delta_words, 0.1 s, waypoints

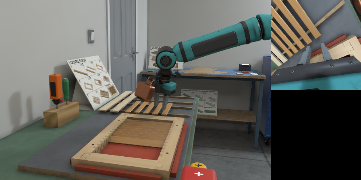R 112 302 1142, -7 97 22, 76 20 -62, 33. Camera 387, 0 20 98, 100 0 0

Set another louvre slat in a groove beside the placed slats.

R right 33 away 72 tipnear 8 ccw 15 tipright 4
